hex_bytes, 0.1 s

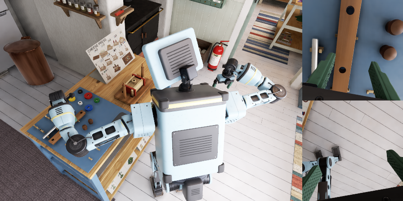R 546 953 954, 0 100 1, 98 -1 21, 110. L -463 1005 696, 7 100 5, 82 -3 -57, 57. Base. Camera 1892, 3 76 65, 100 -4 0

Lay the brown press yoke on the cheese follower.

80080080080080080000077B7DB8208267BC7B7772800800800
